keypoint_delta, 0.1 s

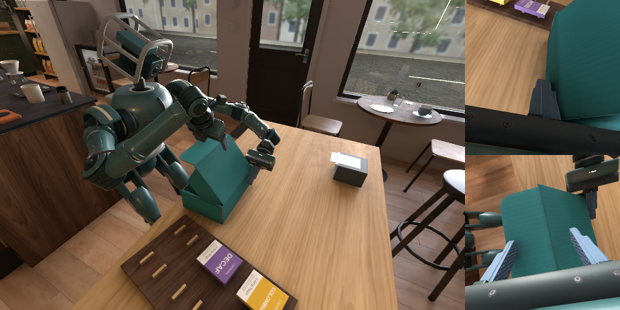R -53 380 623, 19 86 48, 88 7 -47, 82. L 83 542 613, -43 50 -75, -87 1 50, 0. Base. Camera 593, 2 57 82, 100 -3 0

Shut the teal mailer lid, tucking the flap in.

R498516502506502495499498501 L500501500495500502502500497 B500500500
